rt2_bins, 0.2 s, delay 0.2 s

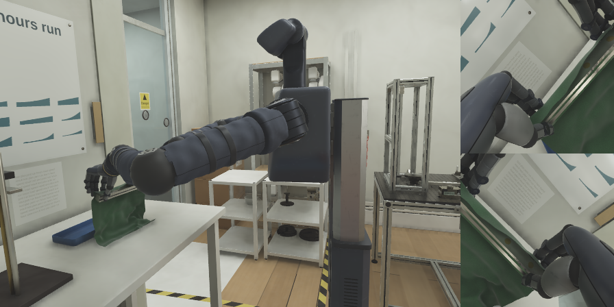R 638 -12 164, 40 -12 -91, 91 4 40, 16, tips 19 28 126, 20 62 128, 2 56 129, -13 47 121, -28 49 110. L 679 146 163, 41 -10 -91, -78 48 -40, 17, tips 19 -24 126, 21 -58 128, 2 -54 129, -13 -48 122, -28 -49 109. Base. Camera 1 976 421, 26 -95 -14, -97 -26 -4

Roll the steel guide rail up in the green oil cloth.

0 115 132 114 130 135 131 251 128 129 127 128 128 128 128 128 128 128 128 128 128 128 128 113 132 115 130 136 131 249 128 128 128 128 128 128 128 128 128 128 128 128 128 128 128 128 128 128
